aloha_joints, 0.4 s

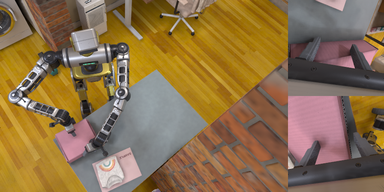R joints 81 47 -84 109 80 -87 -48, 444 -178 96, 11 4 -99, -94 -33 -12, 79. L joints 84 -5 -105 36 116 -52 -129, 601 -85 44, 16 -46 -88, 28 -83 48, 71. Torso joints 435. Base. Camera 922 80 1546, -39 16 -90, 21 97 8
[1.461, -0.088, -1.836, 0.623, 2.029, -0.915, -2.245, 0.65, 1.417, 0.828, -1.465, 1.897, 1.393, -1.510, -0.842, 0.71, 0.435, 0.000, 0.000, 0.000]

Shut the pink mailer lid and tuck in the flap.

[1.460, -0.090, -1.835, 0.618, 2.029, -0.916, -2.247, 0.65, 1.419, 0.826, -1.498, 1.888, 1.395, -1.489, -0.843, 0.71, 0.436, 0.000, 0.000, 0.000]
